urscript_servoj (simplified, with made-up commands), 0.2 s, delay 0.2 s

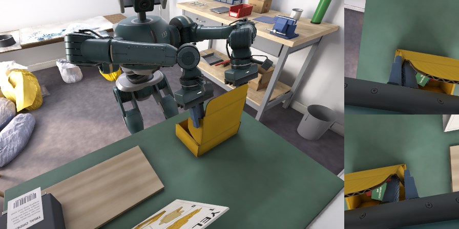R joints 118 21 -109 79 -78 76 -128, 574 -86 165, 32 2 -95, 7 -100 1, 12. L joints 102 27 -85 82 -95 91 -126, 569 115 166, 31 -1 -95, -2 -100 0, 4. Torso joints 279. Base. Camera 890 -380 580, -63 39 -67, 54 84 -1
right: servoj([2.0557, 0.3610, -1.9002, 1.3858, -1.3588, 1.3197, -2.2371])
right: rq_move(228)
left: servoj([1.7849, 0.4711, -1.4774, 1.4385, -1.6627, 1.5964, -2.1969])
left: rq_move(247)
set_torso([0.279])
set_base([0.000, 0.000, 0.0000])

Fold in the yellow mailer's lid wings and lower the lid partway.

right: servoj([2.0702, 0.3591, -1.9128, 1.4390, -1.3922, 1.2888, -2.0626])
right: rq_move(244)
left: servoj([1.7824, 0.4711, -1.4819, 1.4892, -1.6972, 1.5831, -2.0297])
left: rq_move(255)
set_base([0.000, 0.000, 0.0007])
